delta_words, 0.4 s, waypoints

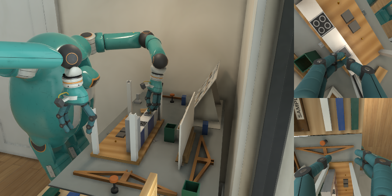R -227 376 725, 0 100 0, -95 0 30, 57, tips 0 -37 145, 12 37 146, -12 37 146. L 11 475 1114, -19 98 -5, -54 -6 84, 0, tips 0 5 145, 12 -4 146, -12 -4 146. Base. Camera 584, 0 35 94, 100 1 0

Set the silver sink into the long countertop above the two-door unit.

R right 0 tipaway 0 open 1t500501500i500500500m500500500 L down 7 tipaway 0t500496498i500503499m500503499 B500500500
